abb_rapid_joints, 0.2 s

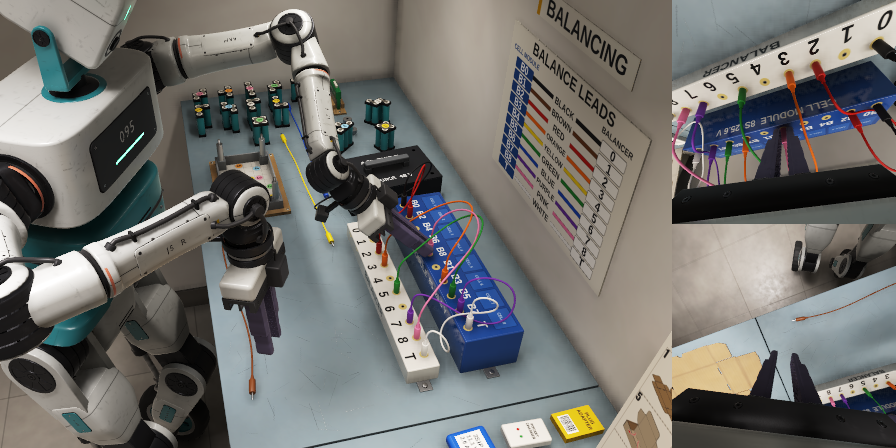R joints 112 48 -101 106 101 -88 57, 460 -220 193, 9 0 -100, 0 100 0, 24. L joints 104 21 -123 93 51 -66 105, 647 152 105, 69 21 -69, -27 96 1, 10. Torso joints 356. Base. Camera 730 -879 982, -19 75 -63, 97 25 0
T_ROB_R: MoveAbsJ [111.6,48.5,-100.8,106.5,100.8,-88.5,56.8], vmax, fine, tool0;
T_ROB_R: g_MoveTo 24.5;
T_ROB_L: MoveAbsJ [103.6,20.5,-122.6,93.1,51.1,-66.0,105.2], vmax, fine, tool0;
T_ROB_L: g_MoveTo 10.5;
Set_torso [356.4];
Set_base [0.0,0.0,0.0];

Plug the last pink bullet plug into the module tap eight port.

T_ROB_R: MoveAbsJ [111.6,48.5,-100.8,106.6,100.8,-88.5,56.9], vmax, fine, tool0;
T_ROB_L: MoveAbsJ [103.7,20.6,-122.6,93.2,51.2,-66.1,105.1], vmax, fine, tool0;
T_ROB_L: g_MoveTo 24.5;
